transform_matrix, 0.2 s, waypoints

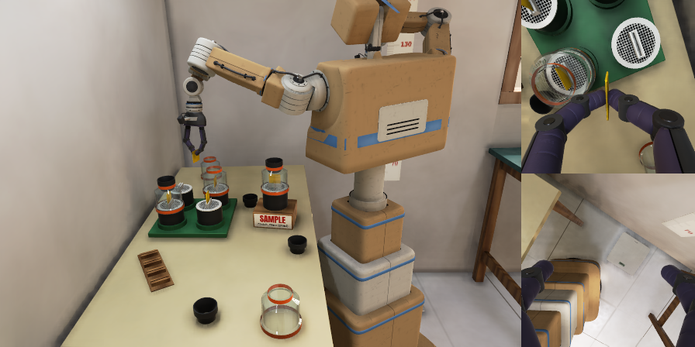R 390 -291 1126, 29 0 -96, 0 -100 0, 107, tips 0 -62 146, 0 61 147. L 415 470 992, -9 11 -99, 80 61 0, 0, tips 0 6 145, 0 -7 146. Base. Camera -893 852 1431, 83 -41 -37, -46 -89 -4
right matrix: 0.956 0.001 0.293 0.390 0.002 -1.000 -0.004 -0.291 0.293 0.005 -0.956 1.126; gripper: 0.107; thumb: 0.000 -0.062 0.146; index: 0.000 0.061 0.147
left matrix: -0.600 0.795 -0.090 0.415 0.787 0.606 0.111 0.470 0.143 -0.004 -0.990 0.992; gripper: 0.000; thumb: 0.000 0.006 0.145; index: 0.000 -0.007 0.146
base: 0.000 0.000 0.000

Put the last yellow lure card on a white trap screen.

right matrix: 0.957 -0.001 0.291 0.390 0.001 -1.000 -0.007 -0.291 0.291 0.007 -0.957 1.126
left matrix: -0.790 0.603 -0.108 0.424 0.597 0.798 0.083 0.533 0.136 0.001 -0.991 0.942; gripper: 0.001; thumb: 0.000 -0.005 0.139; index: 0.000 0.011 0.137
base: 0.000 0.000 -0.001
